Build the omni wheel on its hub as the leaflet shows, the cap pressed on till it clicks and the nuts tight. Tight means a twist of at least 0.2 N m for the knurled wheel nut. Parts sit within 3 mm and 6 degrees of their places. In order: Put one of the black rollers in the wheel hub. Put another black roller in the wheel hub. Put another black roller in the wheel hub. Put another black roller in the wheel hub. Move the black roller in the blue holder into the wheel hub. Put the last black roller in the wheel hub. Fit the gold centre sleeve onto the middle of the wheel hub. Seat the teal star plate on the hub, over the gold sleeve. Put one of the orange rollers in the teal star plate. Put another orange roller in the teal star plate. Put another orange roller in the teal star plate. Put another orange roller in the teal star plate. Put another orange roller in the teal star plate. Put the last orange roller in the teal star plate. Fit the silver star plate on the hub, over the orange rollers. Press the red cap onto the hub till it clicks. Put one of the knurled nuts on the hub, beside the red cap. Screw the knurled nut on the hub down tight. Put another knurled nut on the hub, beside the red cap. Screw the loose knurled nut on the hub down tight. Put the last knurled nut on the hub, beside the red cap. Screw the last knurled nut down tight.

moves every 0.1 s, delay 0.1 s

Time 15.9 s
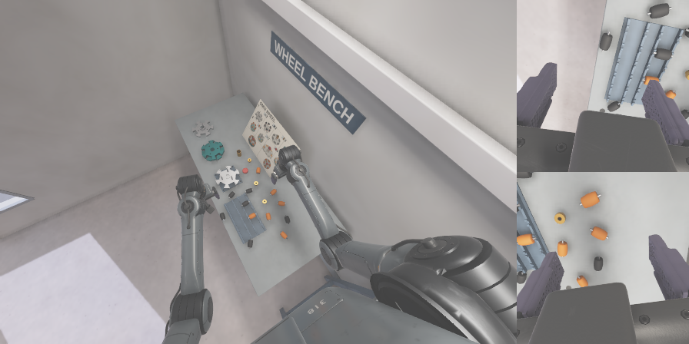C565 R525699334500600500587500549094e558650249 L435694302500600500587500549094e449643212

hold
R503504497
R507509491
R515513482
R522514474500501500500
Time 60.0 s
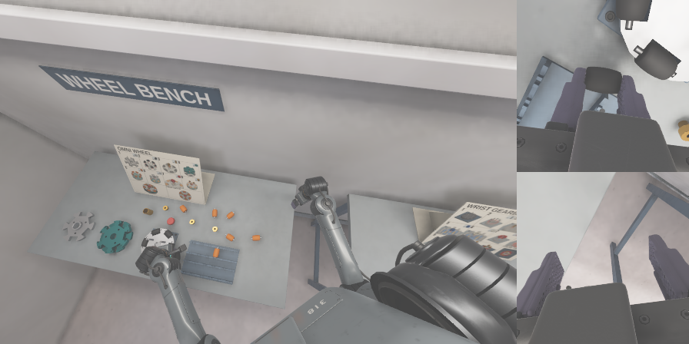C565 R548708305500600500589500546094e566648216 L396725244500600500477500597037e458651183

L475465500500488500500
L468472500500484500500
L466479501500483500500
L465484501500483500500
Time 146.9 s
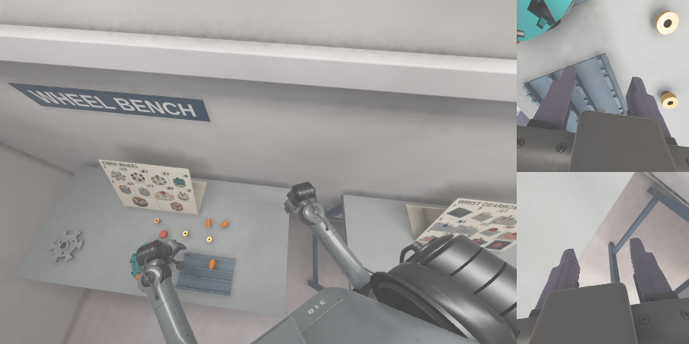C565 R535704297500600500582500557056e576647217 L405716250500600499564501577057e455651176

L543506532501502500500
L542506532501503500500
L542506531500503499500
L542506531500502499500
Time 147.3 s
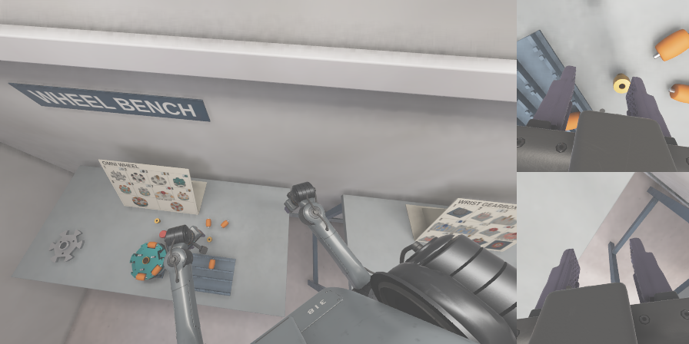C565 R535704297500600500582500557056e576647217 L421719262499600500567501574057e453651178

L542505532501502500500
L541505531501502500500
L539506529500502499500
L530508523500502499500e499497522
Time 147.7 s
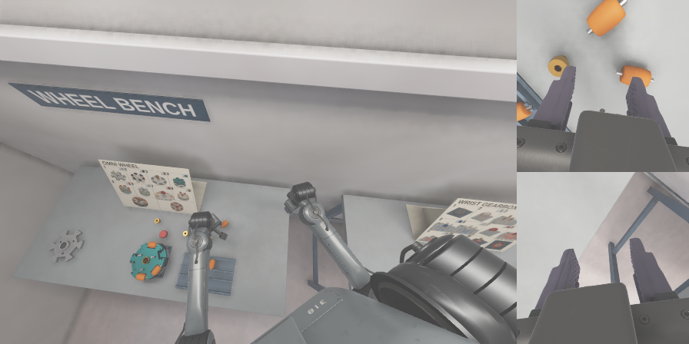C565 R535704297500600500582500557056e576647217 L442722277500600499569501572057e452650187

L518509514e498497515
L507506505500501500500
hold
hold
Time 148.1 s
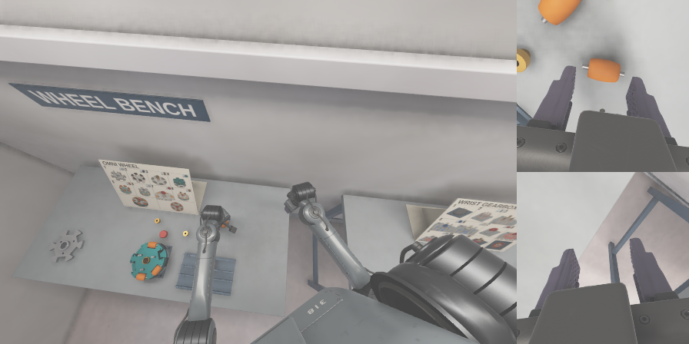C565 R535704297500600500582500557056e576647217 L449725282500600499571501571057e452649195

hold
L501507500500501500500
L502514500501502500500
L501516499
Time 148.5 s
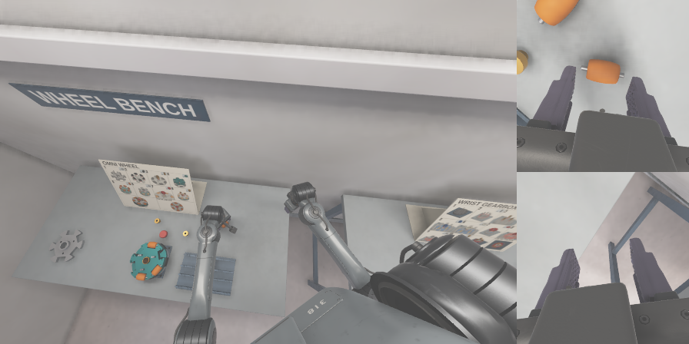C565 R535704297500600500582500557056e576647217 L450727282500600500572500570057e452649195

L500514499
L500507500
hold
L500500500
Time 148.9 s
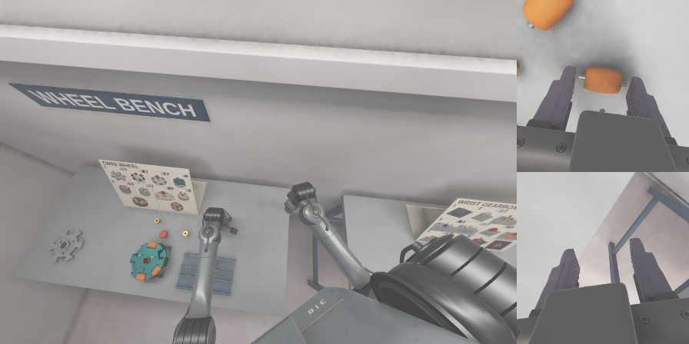C565 R535704297500600500582500557056e576647217 L450731282500600500572500569057e451649196

L500501500500500500467
hold
hold
hold
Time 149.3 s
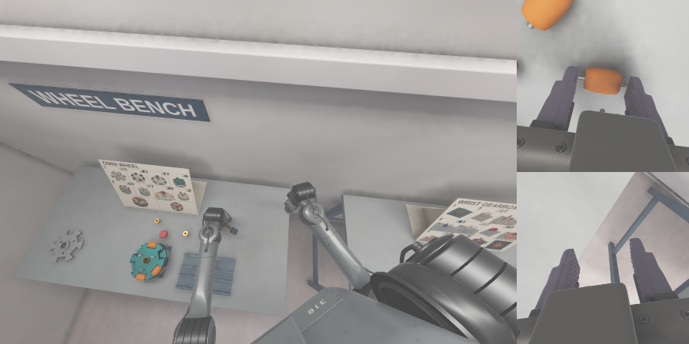C565 R535704297500600500582500557056e576647217 L450732282500600500572500569046e451649196

hold
hold
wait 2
L498489499
L493479498
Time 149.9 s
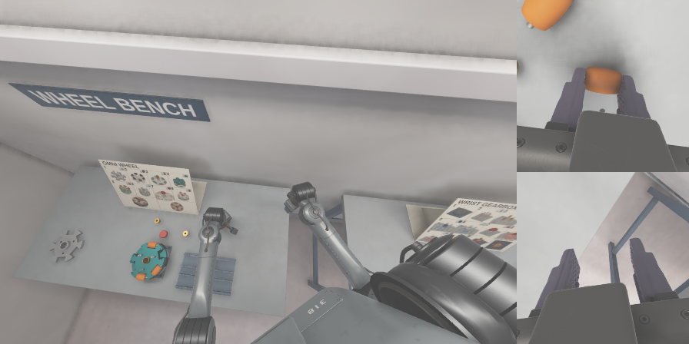C565 R535704297500600500582500557056e576647217 L450732282500600500572500569037e451649196

L479477493
L464479488499499500500
L455483485499498500500
L452488484499497500500
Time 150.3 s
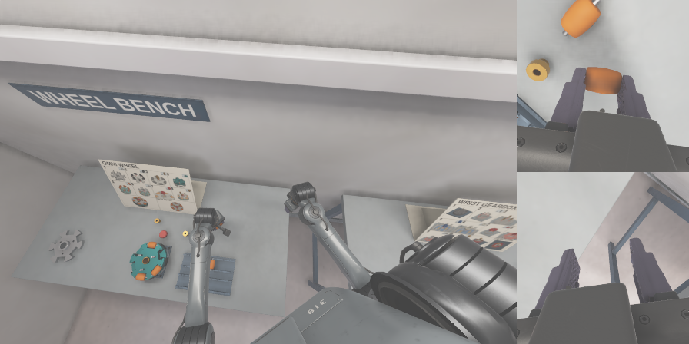C565 R535704297500600500582500557056e576647217 L441722280500600500572500570037e451650191

L451491484500497500500
L451491484500498500500
L451491484500498500500
L451491485500498500500
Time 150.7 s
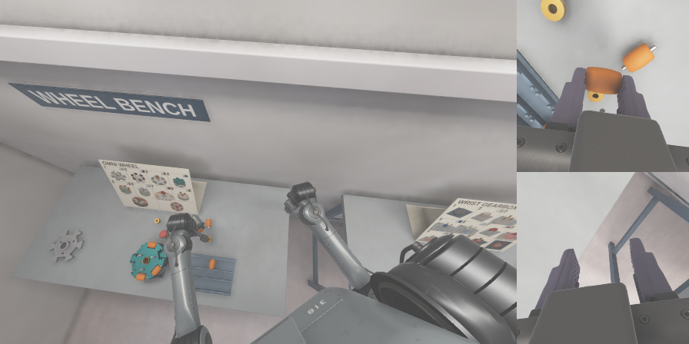C565 R535704297500600500582500557056e576647217 L419717273501600500569500572037e449650189

L451490485500498501500
L451490484500498501500
L451491483499498500500
L451491484499497500500
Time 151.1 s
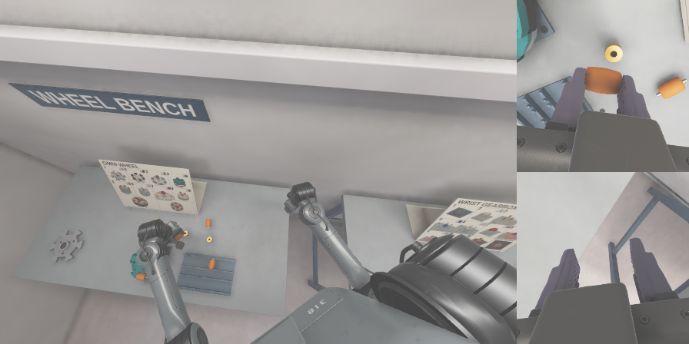C565 R535704297500600500582500557056e576647217 L398713266500600500567500574037e446650190

L450491485
L451491484500498501500
L451491484500497500500
L451493484
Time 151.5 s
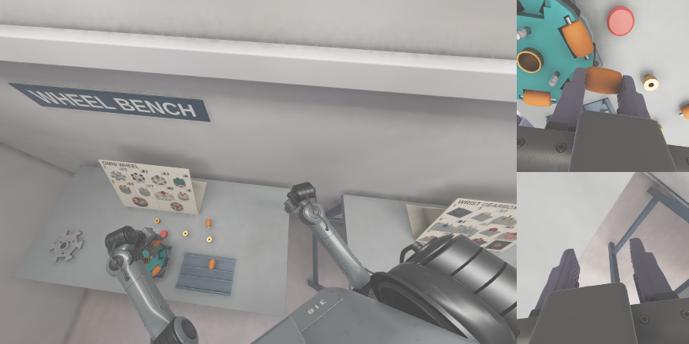C565 R535704297500600500582500557056e576647217 L376709259500600500564500577037e437648194

L453499485500498501500
L458507486500498501500
L473515490
L488518496
